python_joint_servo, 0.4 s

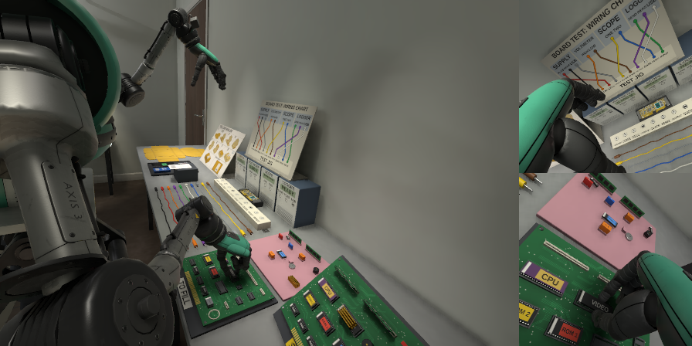R joints 9 50 -54 123 -3 -73 75, 346 -164 27, -1 -1 -100, 99 -15 -1, 4, tips 15 33 125, 15 60 126, 6 44 73, -10 40 65, -21 39 59. L joints 73 54 -28 114 67 -111 38, 450 264 498, 0 0 -100, -100 0 0, 96, tips 15 12 123, 21 -106 124, 4 -106 125, -13 -107 122, -28 -104 102. Torso joints 341. Base. Camera 79 -610 478, 56 77 -31, 82 -57 9
right.servo_j([0.152, 0.869, -0.934, 2.148, -0.045, -1.270, 1.308])
right.gripper.move(0.004)
right.move_thumb(0.015, 0.033, 0.125)
right.move_index(0.015, 0.060, 0.126)
right.move_middle(0.006, 0.044, 0.073)
right.move_ring(-0.010, 0.040, 0.065)
right.move_little(-0.021, 0.039, 0.059)
left.servo_j([1.277, 0.942, -0.485, 1.983, 1.161, -1.943, 0.667])
left.gripper.move(0.096)
left.move_thumb(0.015, 0.012, 0.123)
left.move_index(0.021, -0.106, 0.124)
left.move_middle(0.004, -0.106, 0.125)
left.move_ring(-0.013, -0.107, 0.122)
left.move_little(-0.028, -0.104, 0.102)
torso.move(0.341)
base.move(0.000, 0.000, 0.000)

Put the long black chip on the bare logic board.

right.servo_j([0.151, 0.866, -0.936, 2.140, -0.049, -1.264, 1.310])
right.gripper.move(0.000)
right.move_thumb(0.017, 0.052, 0.118)
right.move_index(0.018, 0.042, 0.119)
right.move_middle(0.006, 0.044, 0.070)
right.move_ring(-0.010, 0.040, 0.062)
right.move_little(-0.021, 0.039, 0.055)
